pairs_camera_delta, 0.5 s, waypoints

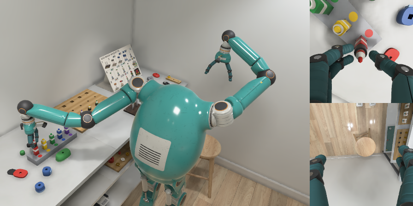R 379 -168 1540, -10 83 54, -85 -36 39, 126, tips 0 -75 146, 12 74 147, -12 74 147. L -651 215 1388, -9 83 56, 20 56 -80, 27, tips 0 22 145, 12 -22 147, -12 -22 147. Base. Camera 1896, 9 -83 -55

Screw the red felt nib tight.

R: position x=+0 y=-1 z=-1 rotation rx=+0.1 ry=+0.0 rz=-0.1 | L: position x=+1 y=+3 z=+1 rotation rx=+3.0 ry=-28.2 rz=-19.1 grip=-1 thumb thumb_x=+0 thumb_y=+0 thumb_z=+0 index index_x=+0 index_y=+0 index_z=+0 middle middle_x=+0 middle_y=+1 middle_z=+0 | base forward=+0 left=+0 turn_left=+0.0
